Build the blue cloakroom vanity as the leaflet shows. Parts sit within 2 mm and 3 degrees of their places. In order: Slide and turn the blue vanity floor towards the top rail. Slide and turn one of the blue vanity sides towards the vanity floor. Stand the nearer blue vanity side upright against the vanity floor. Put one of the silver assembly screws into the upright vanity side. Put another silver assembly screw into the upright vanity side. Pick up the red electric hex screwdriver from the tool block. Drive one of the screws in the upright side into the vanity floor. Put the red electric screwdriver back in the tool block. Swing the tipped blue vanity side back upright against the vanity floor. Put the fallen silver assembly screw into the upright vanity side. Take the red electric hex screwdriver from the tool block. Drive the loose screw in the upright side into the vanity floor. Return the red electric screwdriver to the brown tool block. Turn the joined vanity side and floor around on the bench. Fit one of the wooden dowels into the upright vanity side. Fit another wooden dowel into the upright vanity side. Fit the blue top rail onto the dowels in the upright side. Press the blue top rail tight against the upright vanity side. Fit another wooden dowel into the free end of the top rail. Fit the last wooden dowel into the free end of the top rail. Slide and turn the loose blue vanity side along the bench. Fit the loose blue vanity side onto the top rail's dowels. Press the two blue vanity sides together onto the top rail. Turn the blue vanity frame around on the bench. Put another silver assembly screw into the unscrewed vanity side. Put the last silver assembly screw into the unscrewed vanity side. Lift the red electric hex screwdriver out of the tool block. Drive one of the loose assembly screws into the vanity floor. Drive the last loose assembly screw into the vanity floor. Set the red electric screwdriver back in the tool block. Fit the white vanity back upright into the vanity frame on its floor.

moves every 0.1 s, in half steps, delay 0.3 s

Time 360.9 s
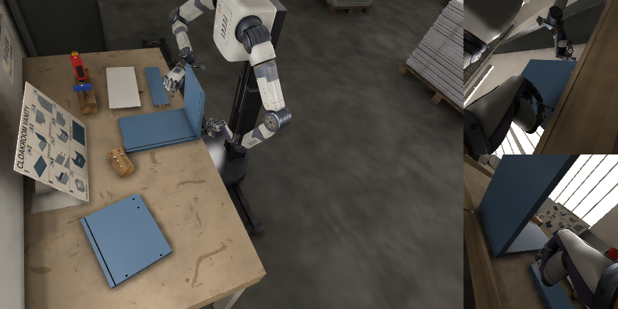C550 R465740542482588457466453419000t521545581i517548624m506544574r490540566l478539560e459700663 L511753501407492465514582444000t517464606i519447608m506455563r490457556l478459551e587703478

L490502495498498501500
L486502492
L485502495
L487500494
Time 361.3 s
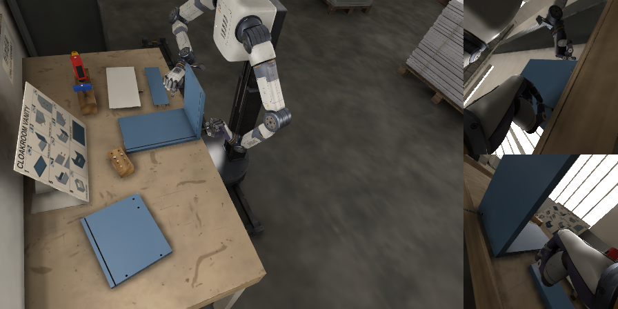C550 R465740542482588457466453419000t521545581i517548624m506544574r490540566l478539560e459700663 L510753500407492465514582444000t517464606i519447608m506455563r490457556l478459551e586703478

L488500496
L490500495
L490500495
L493500497
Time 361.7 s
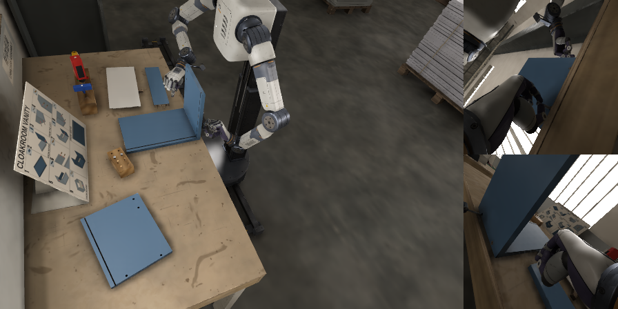C550 R465740542482588457466453419000t521545581i517548624m506544574r490540566l478539560e459700663 L507753499407492464514582444000t517464606i519447608m506455563r490457556l478459551e585704478

hold
hold
L494500499
L490502499
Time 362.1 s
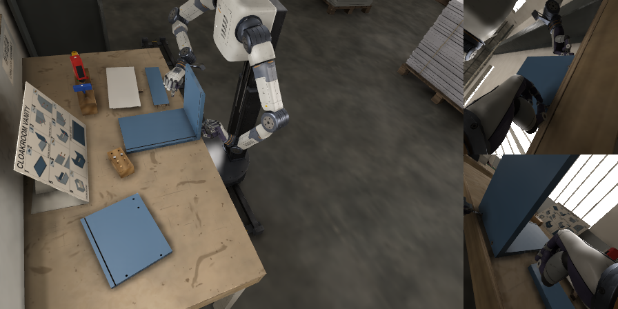C550 R465740542482588457466453419000t521545581i517548624m506544574r490540566l478539560e459700663 L506753498407492464514582444000t517464606i519447608m506455563r490457556l478459551e584704478

L489502498
L491502496
L491500496
L491500496
